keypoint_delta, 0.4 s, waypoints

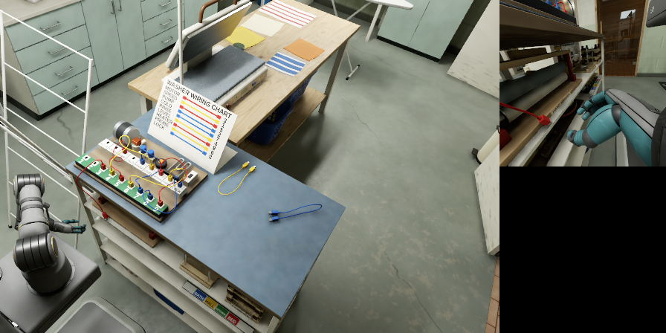R -597 1439 892, 42 62 67, 85 0 -53, 31, tips 13 18 104, 18 61 105, 3 61 105. Base. Camera 2156, 9 73 68, 99 -12 0

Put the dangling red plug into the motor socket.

R545489527451533480472519507t499499500i500500501m500501500 B500500500
